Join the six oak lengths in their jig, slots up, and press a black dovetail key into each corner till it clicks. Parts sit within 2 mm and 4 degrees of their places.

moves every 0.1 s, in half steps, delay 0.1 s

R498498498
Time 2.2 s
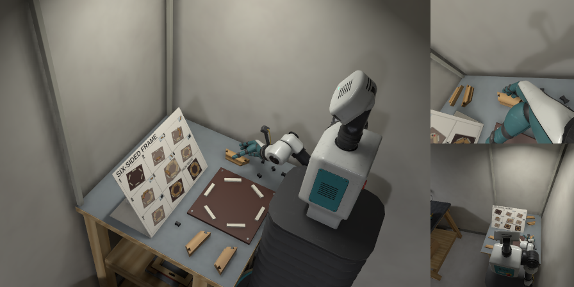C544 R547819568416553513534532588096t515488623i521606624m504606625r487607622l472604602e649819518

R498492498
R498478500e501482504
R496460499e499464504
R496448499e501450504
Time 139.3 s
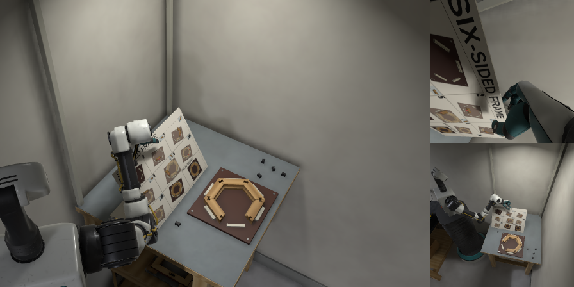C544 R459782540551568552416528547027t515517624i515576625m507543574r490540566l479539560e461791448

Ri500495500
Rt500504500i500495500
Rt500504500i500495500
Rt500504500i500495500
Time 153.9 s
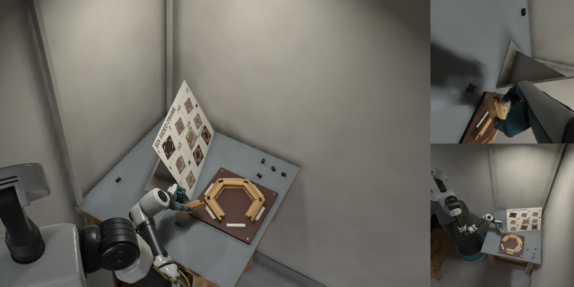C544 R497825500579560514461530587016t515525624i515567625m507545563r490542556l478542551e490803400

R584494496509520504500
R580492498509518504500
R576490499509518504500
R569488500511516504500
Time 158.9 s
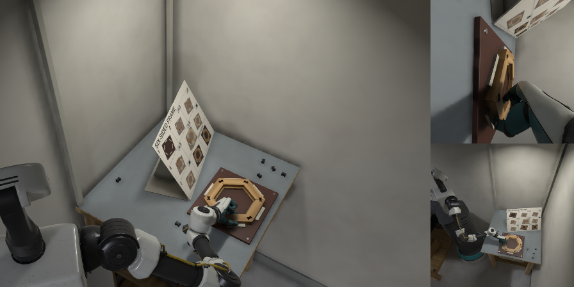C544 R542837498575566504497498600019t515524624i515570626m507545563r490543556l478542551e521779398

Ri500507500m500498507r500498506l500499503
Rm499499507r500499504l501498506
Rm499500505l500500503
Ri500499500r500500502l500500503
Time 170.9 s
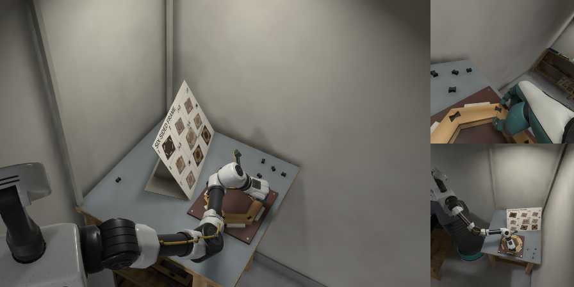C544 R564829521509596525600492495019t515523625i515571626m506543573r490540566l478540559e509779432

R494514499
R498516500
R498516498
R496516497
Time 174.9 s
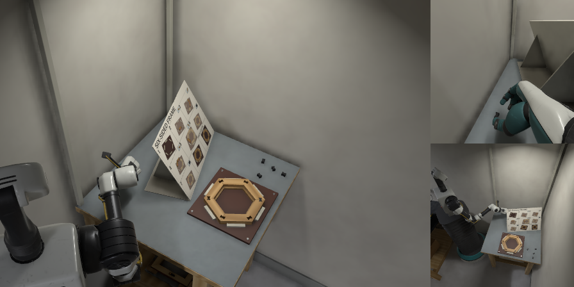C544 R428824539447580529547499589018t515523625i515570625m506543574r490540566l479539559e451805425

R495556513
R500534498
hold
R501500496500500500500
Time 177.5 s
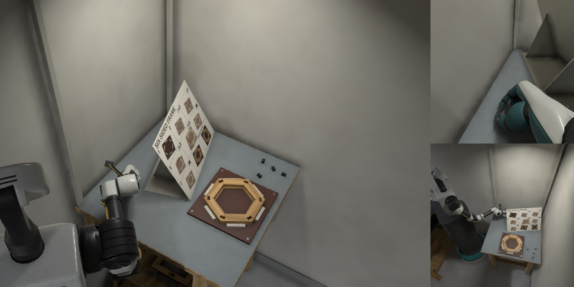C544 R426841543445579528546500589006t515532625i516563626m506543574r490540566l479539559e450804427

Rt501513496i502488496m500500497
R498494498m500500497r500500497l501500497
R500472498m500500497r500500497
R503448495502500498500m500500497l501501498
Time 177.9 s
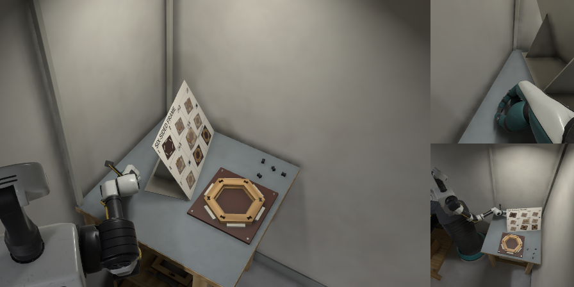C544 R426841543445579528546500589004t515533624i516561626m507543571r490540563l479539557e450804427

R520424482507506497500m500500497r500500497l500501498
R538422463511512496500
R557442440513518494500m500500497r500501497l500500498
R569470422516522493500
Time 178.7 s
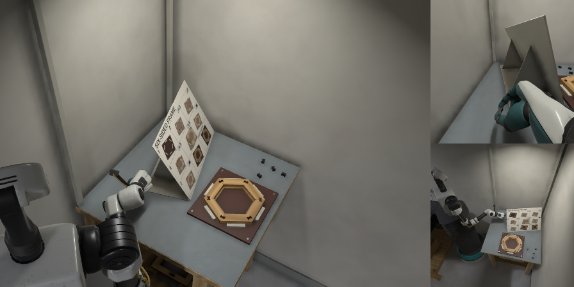C544 R442826527456577546560487579004t515534624i516561626m507544565r490541557l478541552e460810405

R585500421501520494500
R590500426496516497500t501511497m500501499r499502499
R595498433492514498500
R596498440488512500500
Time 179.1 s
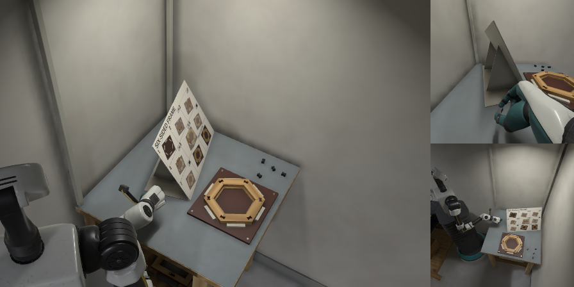C544 R461827510467578554571483568004t515534624i516561626m507545563r490542556l478542551e474808389

R593496451484512499500
R590496467480510498500
R589494491479512494500
R593494514480514490500
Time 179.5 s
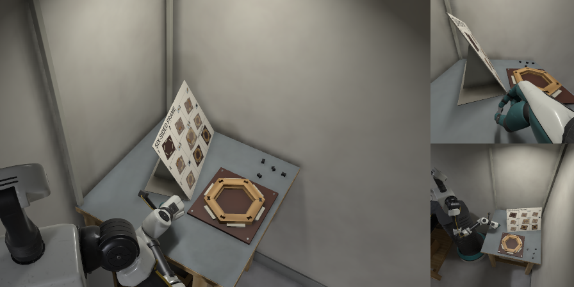C544 R479826499471583548576489564005t515533624i516561626m507546563r490543555l478542551e502796384

R592496541484514491500
R589498563487512493500
R584498578492510498500
R579498585498508502500
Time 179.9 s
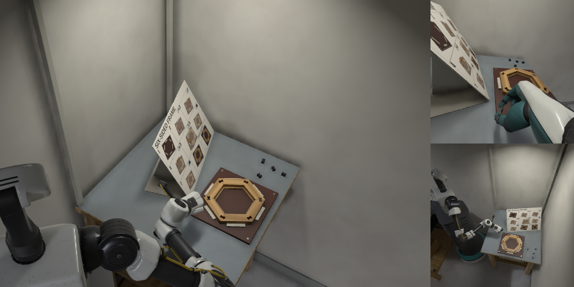C544 R498826505479589541581492559005t515533624i516561626m507546563r490543555l478542551e519781396

R576496589501506506500
R574494588504506509500
R576490589510504512500
R575492586513504515500
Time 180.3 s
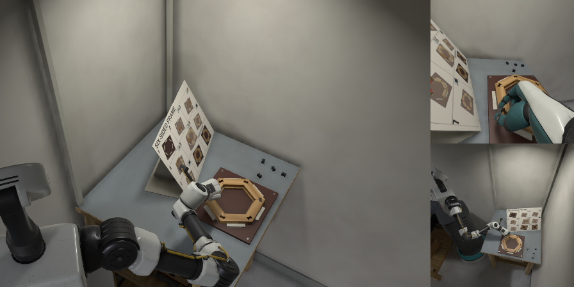C544 R512827519478589540583496555005t515533624i516561626m507546563r490543555l478542551e520778409

R572496580515504515500
R563506572515504515500
R541518549514504511500
R519526526
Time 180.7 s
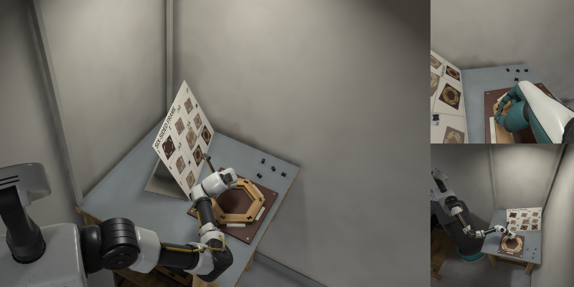C544 R527826536470583548585500553005t515533624i516561626m507546563r490543555l478542551e515780420

R502522509
hold
hold
hold
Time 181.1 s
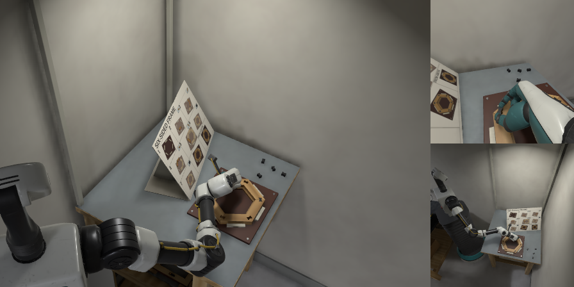C544 R531830542468579552586501552005t515533624i516561626m507546563r490543555l478542551e511783423

R496498497502500500500
hold
hold
R498496500
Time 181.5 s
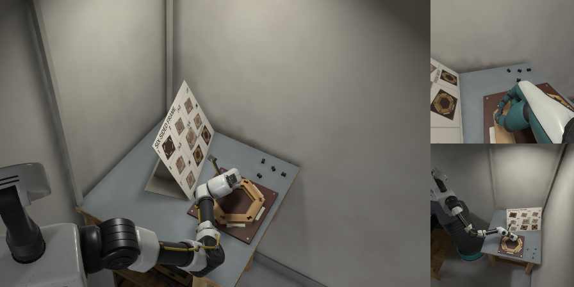C544 R531830541468579553586500552005t515533624i516561626m507546563r490543555l478542551e511783423

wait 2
R496500499498504498500
R496506499496506497500
R496508499
R498508498
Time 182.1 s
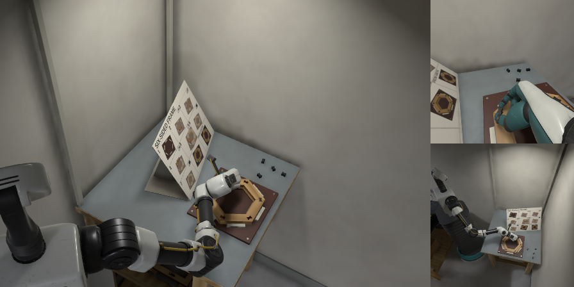C544 R531831542470579553587500550005t515533624i516561626m507546563r490543555l478542551e509784424

R498504498
R498502498
R498502500
hold
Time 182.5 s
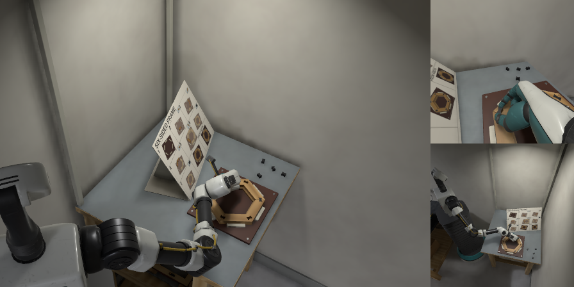C544 R531833542470580552587500550005t515533624i516561626m507546563r490543555l478542551e508785424

hold
hold
R498498498t501509497i501491497
Rt500503499i500497499
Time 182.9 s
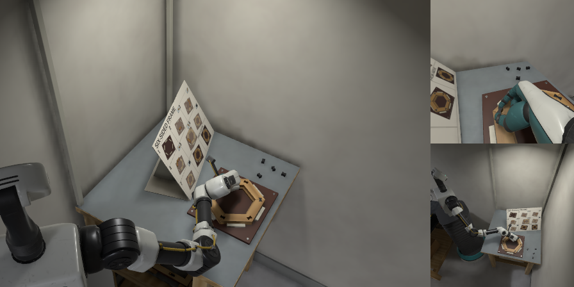C544 R531833542470580552587500549005t515533624i516561626m507546563r490543555l478542551e508785425

Rt500499500i500501500
Rt500497500i500503500
Rt500495500i500505500
Rt500491500i500509500m500498503r500498504l500499504
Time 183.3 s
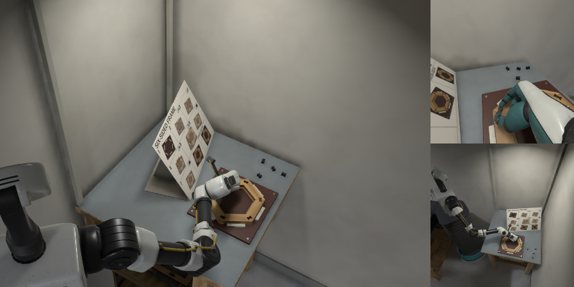C544 R531833542470580552587500549008t515531624i515563626m507546563r490543555l478542551e508785424

Rt500493500i500506500m500499504l500499503
Rt500496500m500498507r500498507l501498506
Rm500499507r500500504l500500503
Rm499500506r500500502l500500503
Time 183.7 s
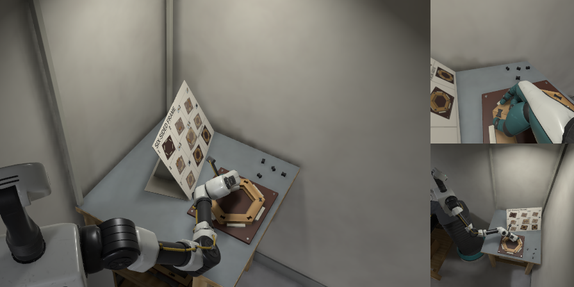C544 R531833542470580552587500549018t515523624i515570626m507544567r490541560l478540554e508785424

R496494497m499501504r500500502l500500502
R496484497m500500502
R493474493m500500501r500500502
R486472489m500500501r500500502l501500501
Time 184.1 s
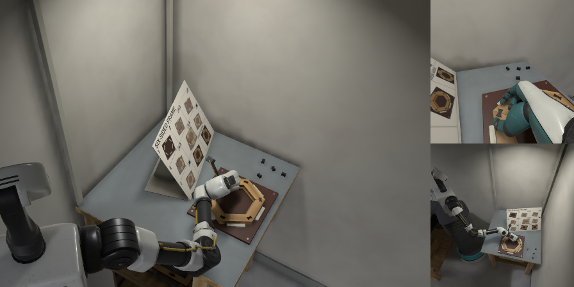C544 R530833542470580552587500550019t515523624i516571626m506544573r490541564l478540558e508785424

R477478483
R474486485
R476494487r500499501l500499501
R485504493
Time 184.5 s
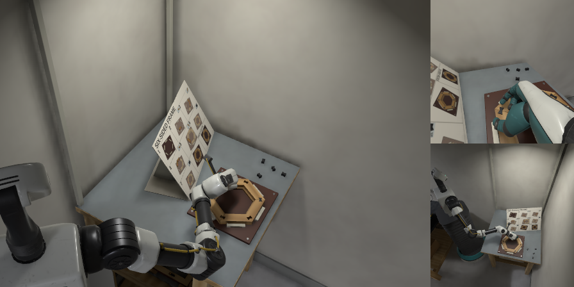C544 R528829540470580552587500549019t515523624i516571626m506543574r490541565l479540559e511784421

R491512496
R496518497
R498516500
R500514500
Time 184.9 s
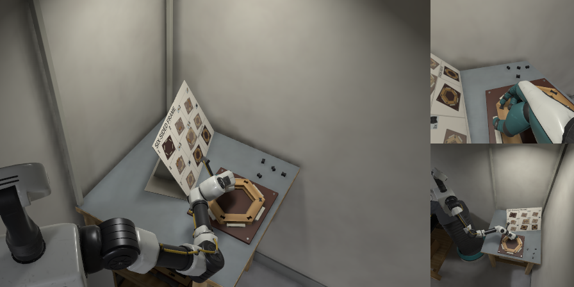C544 R525831538470580552587500549019t515523624i516571626m506543574r490540566l478539560e510785420

R498512500
R498508498
hold
Ri499499500
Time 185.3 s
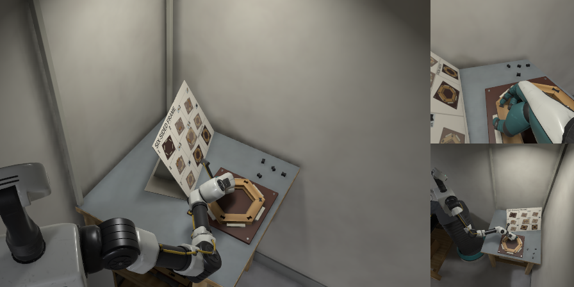C544 R526834539470580553587500550019t515523624i516570626m506543574r490540566l478539560e508787420

hold
hold
R498502498
R498504498
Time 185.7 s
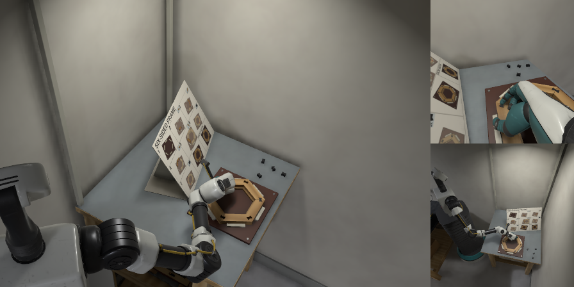C544 R526834539470580553587500550018t515523624i515570626m506543574r490540566l478539560e508787420

hold
hold
R498480500498500498500t500495500i499506500
R497452504499498496500t500494500i498508499
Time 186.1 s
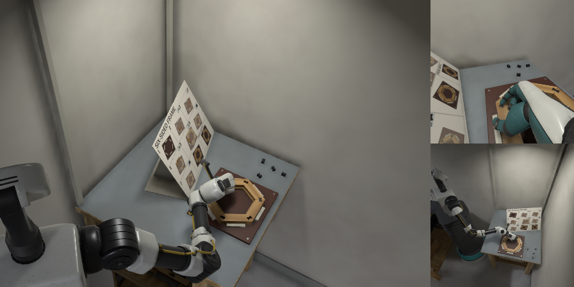C544 R526834539470579553587499550018t515523624i515570626m506543574r490540566l478539560e508787420

R491422513499488485500i499507500
R485414515498480477500i500502500
R480418520500474471500
R479428522500474469500
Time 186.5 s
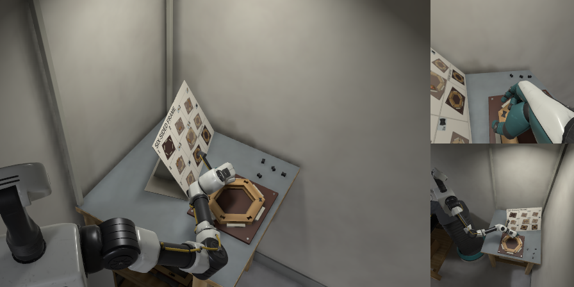C544 R525821541475583550582491557028t515518624i514577625m506543574r490540566l478539560e513782421

R479440522498472469500
R479446524498472467500
R477448524500472467500
R475446526500474469500
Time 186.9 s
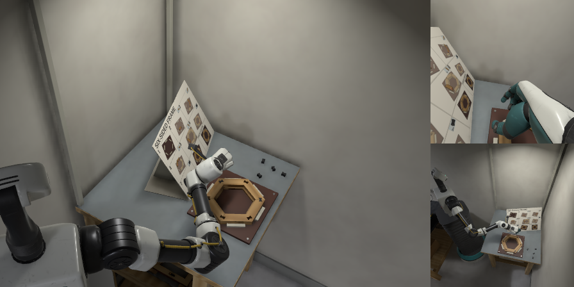C544 R521810545484588545566476571028t515517624i515577625m506543574r490540566l478539560e514780424

R472446527500474469500
R470444529500472469500
R468446528500472469500
R468446526500472469500
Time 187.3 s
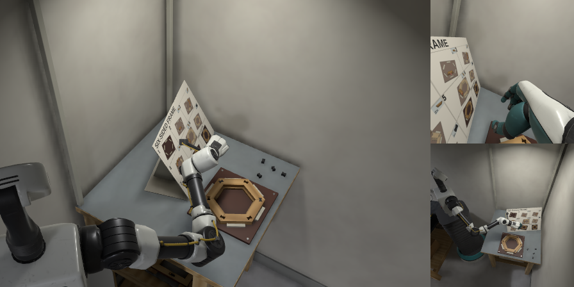C544 R517800551495590543546464581028t515517624i515577625m506543574r490540566l478539560e511780429

R466450526500472471500
R468452526500472471500
R468454526500474471500
R468456526500474471500
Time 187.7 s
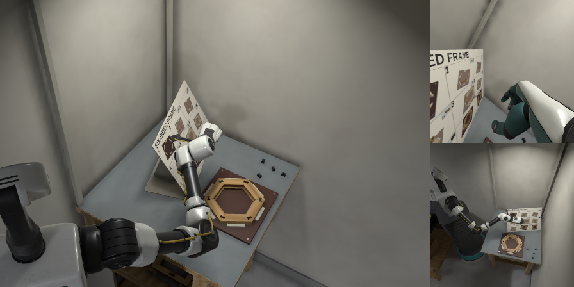C544 R512792556503591542526459587028t515517624i515577625m506543574r490540566l478539560e506780436

R469456524500474471500
R469458524500474471500
R471458523500474471500
R471460523500474471500
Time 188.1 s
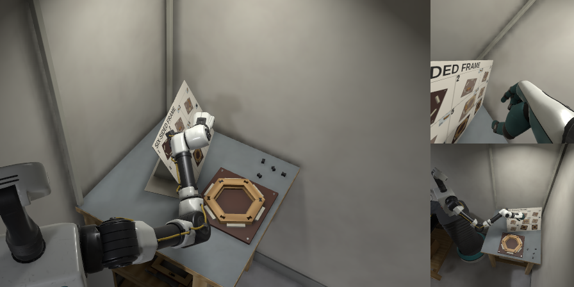C544 R506784562514589543499457590028t515517624i515577625m506543574r490540566l478539560e500779443

R471460523498474471500
R469462524498474471500
R469460524497472473500
R469462522495472473500
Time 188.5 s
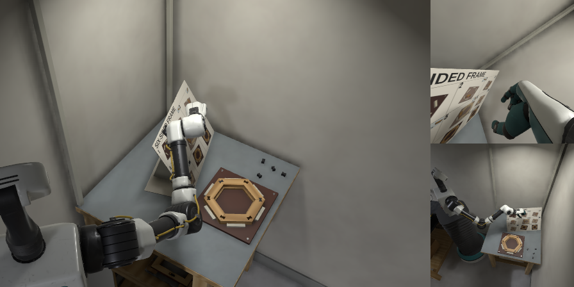C544 R501777567523586545475461589028t515517624i515577625m506543574r490540566l478539560e494777450

R469462520495472473500
R467464520495472473500
R467464520495470473500
R467464520495470473500
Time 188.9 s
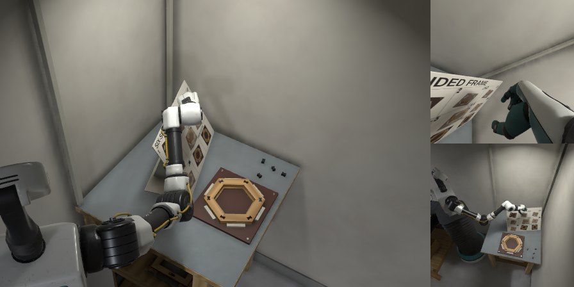C544 R495771572530583547452471583028t515517624i515577625m506543574r490540566l478539560e487772458

R470468518495470473500
R468470516495470473500
R469474514493468472500
R467478514493468472500
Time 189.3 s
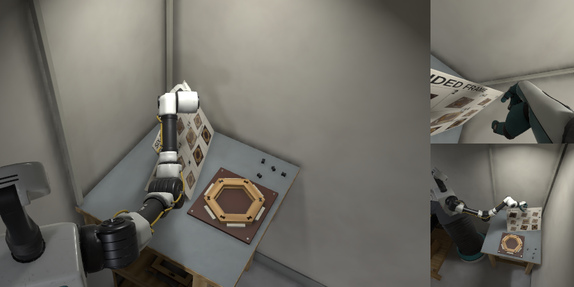C544 R490765576535579550432484572028t515517624i515577625m506543574r490540566l478539560e480766465

R467482512495468475500
R465484509495470475500
R466488507495470475500
R464492507493468474500
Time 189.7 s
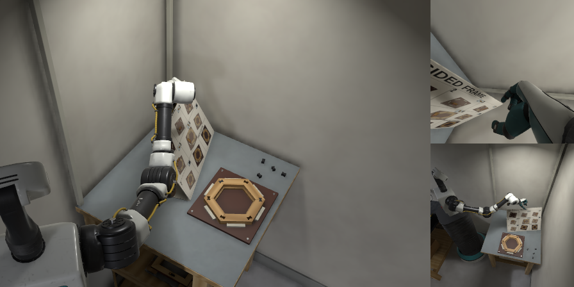C544 R484762579538575555417500556028t515517624i515577625m506543574r490540566l478539560e474759470

R464498507495468475500
R462502505495468475500
R461514502495468475500
R461524500494468476500
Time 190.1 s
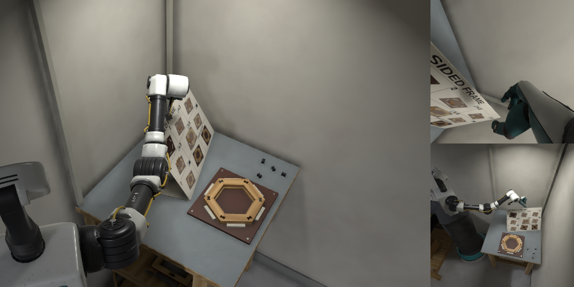C544 R478763581538571559409515540028t515517624i515577625m506543574r490540566l478539560e468752474

R469536500497476483500
R480540498498484489500
R493528496
R497510495
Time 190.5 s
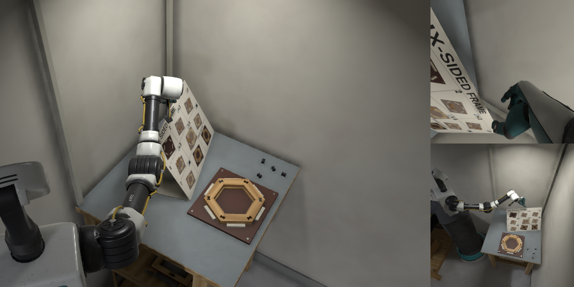C544 R472770582536568564407528523028t515517624i515577625m506543574r490540566l478539560e464752475

hold
hold
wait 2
R505516493
R514536491500498500500
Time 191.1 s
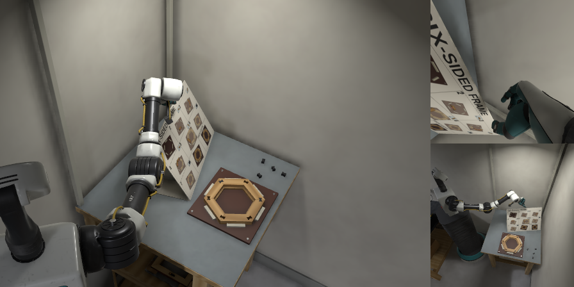C544 R472771582536568564407528523028t515517624i515577625m506543574r490540566l478539560e464753474

R518550489
R518540491
R512530492
R507516493
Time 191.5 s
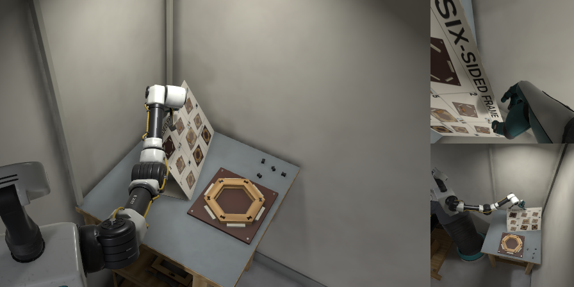C544 R475779581535568564406528522028t515517624i515577625m506543574r490540566l478539560e467757472

hold
hold
hold
hold
hold
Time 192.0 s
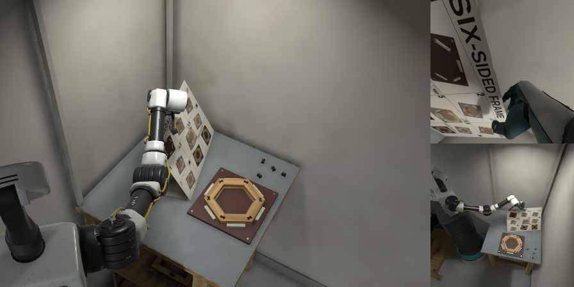C544 R476782581535568564406528522028t515517624i515577625m506543574r490540566l478539560e468758472

R499496496
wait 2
R499496496t500506500i500495500
hold
Ri500495500
Rt500504500i500495500
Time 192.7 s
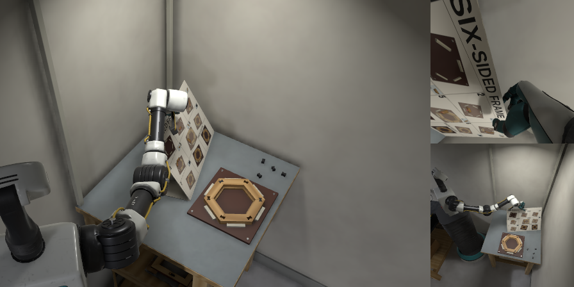C544 R476782581535568564406528522022t515521624i515574625m506543574r490540566l478539560e468759472

Rt500504500i500494500
Rt500504500i500494500
Rt500504500i500494500
Rt500504500i500494500
